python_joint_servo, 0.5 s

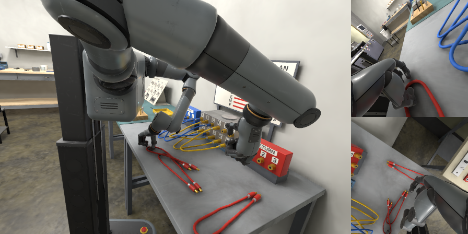R joints 107 100 -123 107 -51 70 -99, 434 -243 1058, -27 82 -50, 15 -47 -87, 30, tips 17 15 108, 27 78 109, 6 44 75, -13 40 67. L joints 82 35 -123 123 -85 66 56, 151 141 822, 0 0 -100, 77 -64 0, 13, tips 17 -26 108, 26 -66 109, 6 -44 75, -13 -40 67. Torso joints 688. Base. Camera 226 -708 1279, 7 95 -30, 100 -5 8
right.servo_j([1.874, 1.752, -2.152, 1.871, -0.890, 1.221, -1.725])
right.gripper.move(0.030)
right.move_thumb(0.017, 0.015, 0.108)
right.move_index(0.027, 0.078, 0.109)
right.move_middle(0.006, 0.044, 0.075)
right.move_ring(-0.013, 0.040, 0.067)
left.servo_j([1.437, 0.617, -2.138, 2.148, -1.491, 1.145, 0.970])
left.gripper.move(0.013)
left.move_thumb(0.017, -0.026, 0.108)
left.move_index(0.026, -0.066, 0.109)
left.move_middle(0.006, -0.044, 0.075)
left.move_ring(-0.013, -0.040, 0.067)
torso.move(0.688)
base.move(0.000, 0.000, 0.000)

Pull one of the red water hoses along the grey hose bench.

right.servo_j([1.875, 1.751, -2.151, 1.871, -0.890, 1.222, -1.724])
right.move_thumb(0.017, 0.014, 0.108)
right.move_index(0.027, 0.078, 0.108)
left.servo_j([1.416, 0.604, -2.150, 2.120, -1.507, 1.134, 0.964])
left.gripper.move(0.008)
left.move_thumb(0.018, -0.031, 0.107)
left.move_index(0.026, -0.063, 0.109)
left.move_middle(0.006, -0.045, 0.075)
left.move_ring(-0.013, -0.040, 0.066)
